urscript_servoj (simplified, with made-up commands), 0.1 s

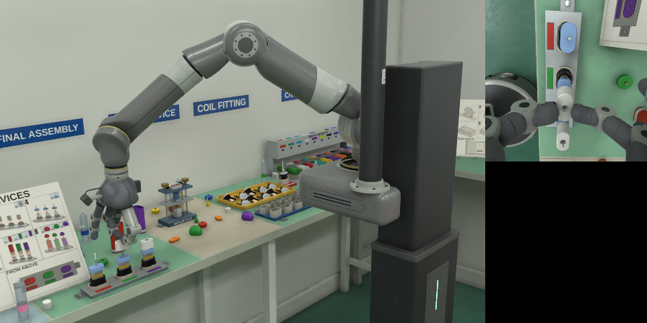R joints -57 49 -6 81 -12 58 36, 454 517 911, 3 0 -100, 100 0 3, 12, tips 0 -20 158, 30 95 176, 0 16 160, -30 102 174. Torso joints 797. Base. Camera -697 1140 1434, 71 -66 -24, -68 -73 -3
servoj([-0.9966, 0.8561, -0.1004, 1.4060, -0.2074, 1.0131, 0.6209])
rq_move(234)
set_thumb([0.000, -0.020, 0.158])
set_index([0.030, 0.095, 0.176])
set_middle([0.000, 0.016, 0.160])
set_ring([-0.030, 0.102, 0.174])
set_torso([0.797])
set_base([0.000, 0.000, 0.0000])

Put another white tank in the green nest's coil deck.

servoj([-0.9953, 0.8748, -0.0984, 1.4082, -0.2000, 0.9878, 0.6289])
rq_move(255)
set_thumb([0.000, -0.014, 0.155])
set_middle([0.000, 0.005, 0.155])
set_ring([-0.030, 0.109, 0.170])
set_base([0.000, 0.000, 0.0001])
